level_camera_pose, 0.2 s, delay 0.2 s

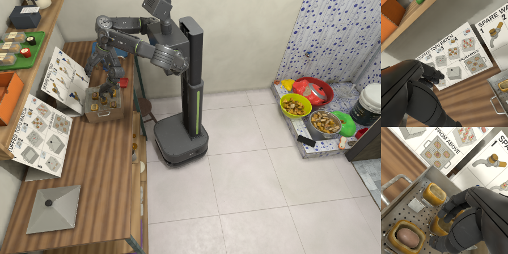R -525 1130 1091, 0 100 0, -98 0 -19, 29, tips 13 18 105, 20 60 105, 6 60 106, -8 34 55, -18 33 50. L -475 830 991, 0 100 0, 91 0 42, 81, tips 13 10 103, 18 -89 104, 3 -90 105, -11 -90 102, -24 -88 86. Base. Camera 1266, 0 80 60, 100 0 0
R369783523500600500402500481029t500500500i500500500m500500500r500500500l500500500 L381707498500600500591500542081t500500500i500500500m500500500r500500500l500500500 B500500500

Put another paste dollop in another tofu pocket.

R357782542500600500400500495031t500499500i500501500m500501500
